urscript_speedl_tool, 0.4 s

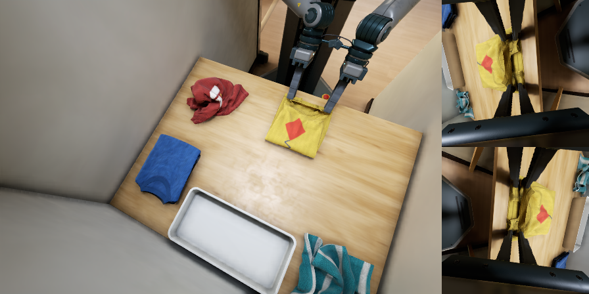R 166 778 464, -23 80 -55, -39 -60 -70, 16. L 288 778 401, -31 80 -51, 33 60 73, 16. Camera 812, -12 94 33, 99 12 0

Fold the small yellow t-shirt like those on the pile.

speedl(in_tool([-0.001, -0.050, -0.043, 0.15, 0.02, -0.01]), a=5) # right
rq_move(223) # right
speedl(in_tool([0.001, 0.051, -0.042, -0.15, 0.00, 0.02]), a=5) # left
rq_move(223) # left
